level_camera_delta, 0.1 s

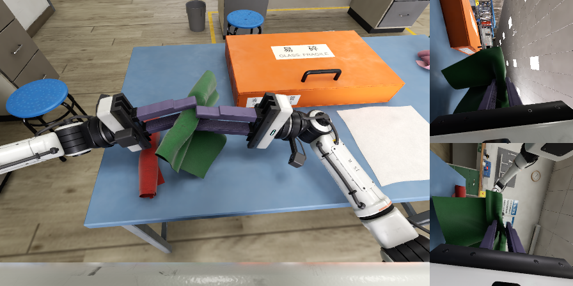R -28 299 269, -97 -20 -9, 20 -98 2, 26. L -45 299 296, 97 -17 17, -17 -99 -1, 24. Base. Head 0 55. Camera 459, 0 82 57, 100 0 0

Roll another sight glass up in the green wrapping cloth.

R509501501500500496504 L500500500500500500492 B500500500
